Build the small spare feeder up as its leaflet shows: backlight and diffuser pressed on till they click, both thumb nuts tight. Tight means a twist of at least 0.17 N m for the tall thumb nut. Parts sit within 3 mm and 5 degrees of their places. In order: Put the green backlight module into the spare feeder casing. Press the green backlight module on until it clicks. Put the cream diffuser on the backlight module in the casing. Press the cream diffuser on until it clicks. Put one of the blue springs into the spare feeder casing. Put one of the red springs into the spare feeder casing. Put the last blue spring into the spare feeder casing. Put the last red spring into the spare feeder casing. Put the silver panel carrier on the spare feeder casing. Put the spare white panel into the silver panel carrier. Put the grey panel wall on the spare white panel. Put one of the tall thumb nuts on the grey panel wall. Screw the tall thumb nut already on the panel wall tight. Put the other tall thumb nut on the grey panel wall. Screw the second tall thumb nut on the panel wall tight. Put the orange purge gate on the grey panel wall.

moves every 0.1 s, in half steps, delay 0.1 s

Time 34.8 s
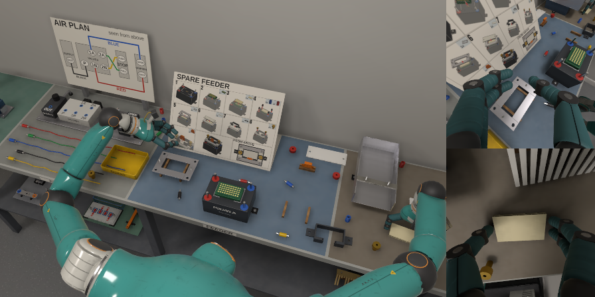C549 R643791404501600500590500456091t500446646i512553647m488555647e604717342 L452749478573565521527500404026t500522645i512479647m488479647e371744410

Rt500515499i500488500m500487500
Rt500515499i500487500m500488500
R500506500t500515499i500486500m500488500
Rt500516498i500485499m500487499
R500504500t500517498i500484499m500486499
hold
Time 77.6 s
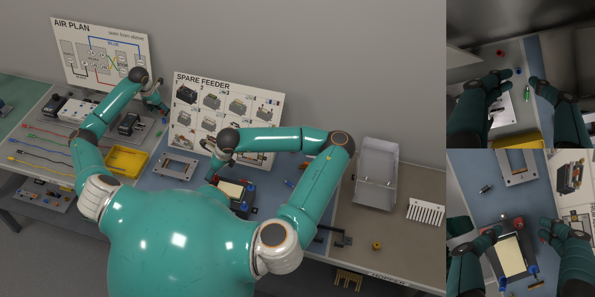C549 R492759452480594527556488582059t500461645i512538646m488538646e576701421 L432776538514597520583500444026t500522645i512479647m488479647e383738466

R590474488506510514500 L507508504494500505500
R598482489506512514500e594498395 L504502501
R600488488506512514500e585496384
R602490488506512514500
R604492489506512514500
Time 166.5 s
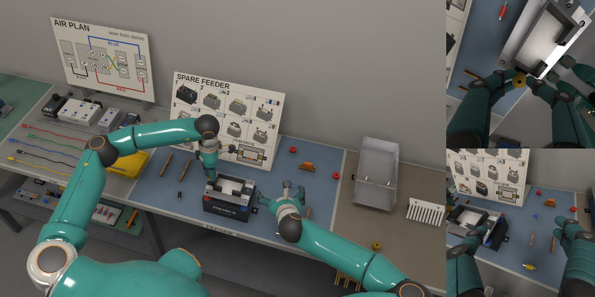C549 R538749419499557582600500502112t500434645i512564647m488564646e588698318 L485757443500600500499500400015t500516645i512485647m488484646e412704427

L497502501500606500500
L497502501498606499500
L499502502498606499500i500516494
L499502502498594499500t500485494i500514495m500512496
L499502502500570500500t500483493i500515494m500513495
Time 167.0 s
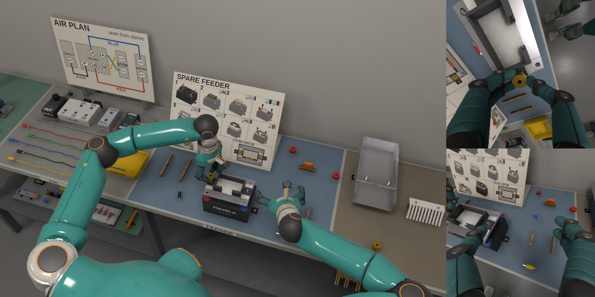C549 R538749419499557582600500502112t500434645i512564647m488564646e588698318 L484757443500600500422500437015t500517645i512485647m488485646e412705427

L499502502500544500500
hold
L500502500500504500500
hold
hold
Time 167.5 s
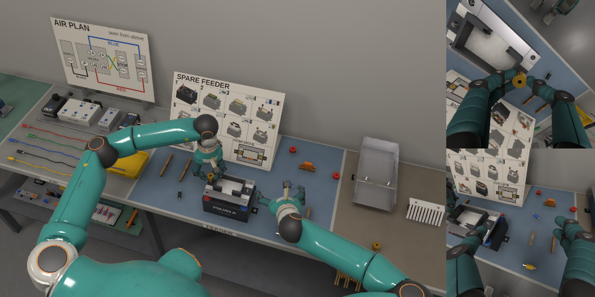C549 R538749419499557582600500502112t500434645i512564647m488564646e588698318 L484757443500600500405500468015t500517645i512485647m488485646e411705427

L500500500500496500500t500491497i500507498m500507498
L500500500500488500500t500501500i500501500m500501500
L500502500500472500500t500502500i500499500m500499500
L500502500499452502500t500502500i500497500m500497500
L500502500499426502500t500503500i500496500m500496500
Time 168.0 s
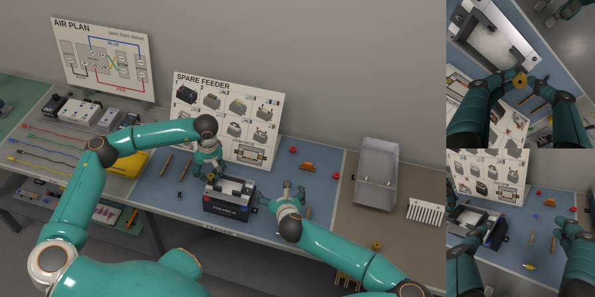C549 R538749419499557582600500502112t500434645i512564647m488564646e588698318 L484757443500600500411500455018t500519646i512485647m488483647e411705427

L500500500502406501500t500504500i500493500m500495500
L500500500502396501500i500492500
L501500498500396500500i500493500m500498500
L503500499500394500500i500495500
L502500501501394503500i500498500e503488499
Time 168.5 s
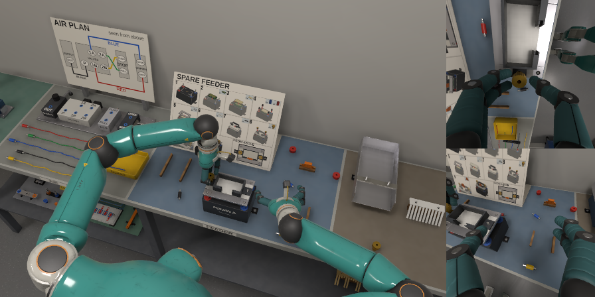C549 R538749419499557582600500502112t500434645i512564647m488564646e588698318 L484757443500600500488500401029t500523646i512476647m488478647e412705427

L502500501501394503500i500501500
L502498501500394500500i500502500
L504500499500396500500i500502500
L504500501502394501500i500502500
L502500501502396501500
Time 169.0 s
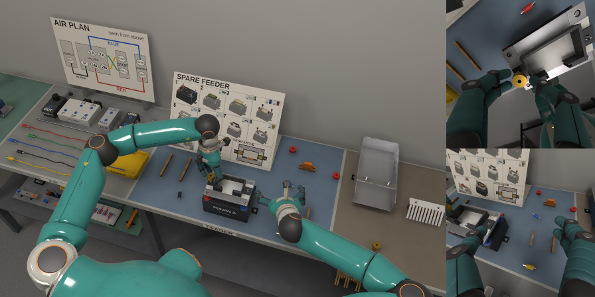C549 R538749419499557582600500502112t500434645i512564647m488564646e588698318 L485757443500600500576500435029t500523646i512477646m488478647e412703427

L499500502500394500500
L499500504500394500500
L501500504502394501500
L501500503501394503500
L500500500499394502500
